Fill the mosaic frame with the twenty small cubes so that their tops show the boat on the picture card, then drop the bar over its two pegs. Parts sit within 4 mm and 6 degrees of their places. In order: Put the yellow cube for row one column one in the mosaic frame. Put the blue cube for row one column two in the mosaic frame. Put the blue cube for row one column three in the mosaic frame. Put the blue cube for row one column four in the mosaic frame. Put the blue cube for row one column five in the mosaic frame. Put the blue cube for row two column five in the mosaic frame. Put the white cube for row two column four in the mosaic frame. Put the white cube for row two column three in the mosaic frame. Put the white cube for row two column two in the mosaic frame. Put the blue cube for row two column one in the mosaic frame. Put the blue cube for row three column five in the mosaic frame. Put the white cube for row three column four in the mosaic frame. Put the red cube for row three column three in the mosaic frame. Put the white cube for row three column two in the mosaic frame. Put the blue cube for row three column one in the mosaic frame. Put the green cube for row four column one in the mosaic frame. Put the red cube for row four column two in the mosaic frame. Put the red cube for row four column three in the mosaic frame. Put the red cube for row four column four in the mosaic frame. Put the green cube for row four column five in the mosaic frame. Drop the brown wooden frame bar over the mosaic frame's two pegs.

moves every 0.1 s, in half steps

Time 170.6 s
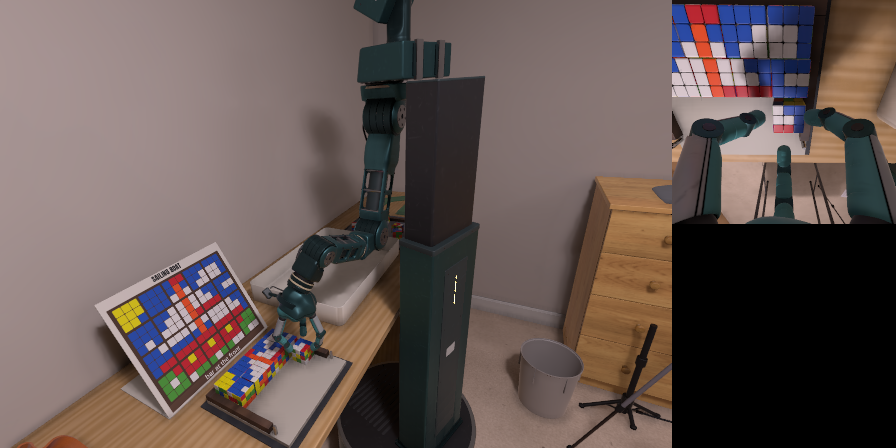C521 R470640419500600500586500551052t500466652i531518652m471517652e521598482

R531498443
R528500444
R522506457t500499500m499501500
R515514471i500500501m499501501
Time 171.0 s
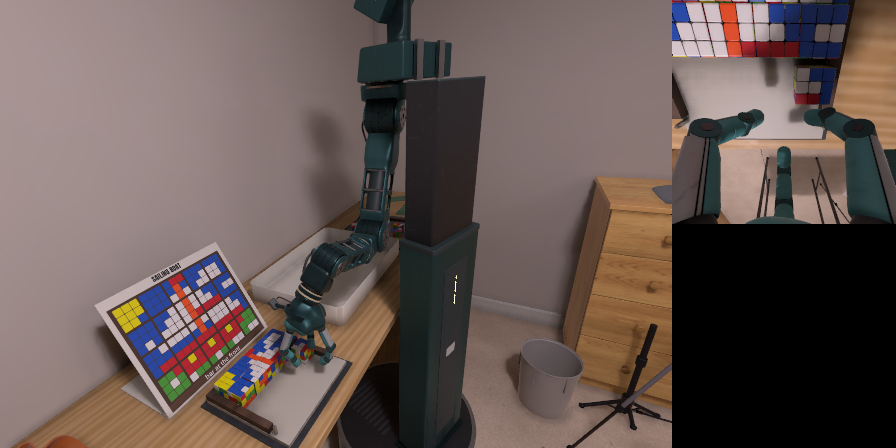C521 R476641408500600500586500551055t500464652i531518652m469518652e520595475

R507522485
R500528500
R486520510
R475508519
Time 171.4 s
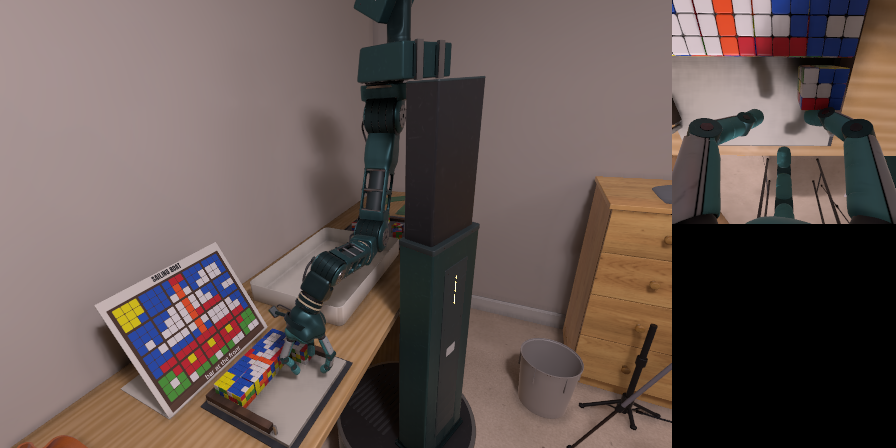C521 R474646408500600500586500551056t500464652i531518653m468518653e520595475

R481500515
hold
Ri502501500
Ri503502500
Ri504502500
